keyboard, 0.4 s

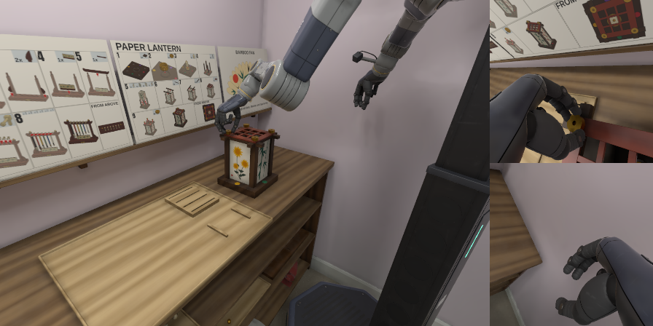R 457 170 948, 0 100 0, 3 0 100, 34, tips 15 23 125, 24 71 126, 6 71 125, -10 40 67, -21 39 60. L -55 266 884, 0 100 -1, 100 0 10, 18, tips 16 -30 123, 23 -62 125, 6 -62 125, -10 -40 63, -21 -39 56. Base. Camera 498, 1 41 91, 100 -3 0

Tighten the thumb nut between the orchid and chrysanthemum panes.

L> d1 f1 e34 x15 thumb -1 -1 1 index 0 2 0 ring 0 0 -4 little -1 0 -2
